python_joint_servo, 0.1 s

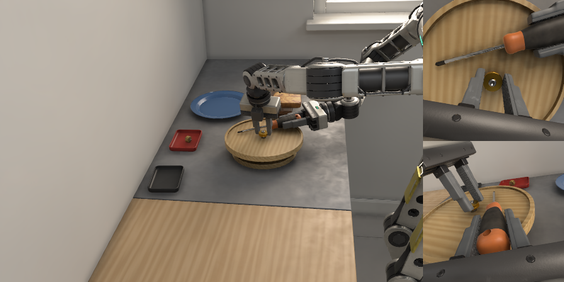R joints 37 36 -84 111 -48 -54 -84, 475 -33 933, 92 37 -11, 38 -93 0, 33. L joints 91 16 -109 67 -69 64 -52, 531 34 937, -3 -26 -97, -99 11 0, 27. Torso joints 463. Base. Camera 295 1351 1686, 25 -83 -50, -96 -25 -7
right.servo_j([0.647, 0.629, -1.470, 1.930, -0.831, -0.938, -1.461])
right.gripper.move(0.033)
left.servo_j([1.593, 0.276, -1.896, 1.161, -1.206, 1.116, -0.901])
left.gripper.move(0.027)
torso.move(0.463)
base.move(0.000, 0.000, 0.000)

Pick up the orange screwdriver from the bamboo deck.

right.gripper.move(0.000)
left.servo_j([1.583, 0.273, -1.899, 1.156, -1.211, 1.108, -0.904])
left.gripper.move(0.000)
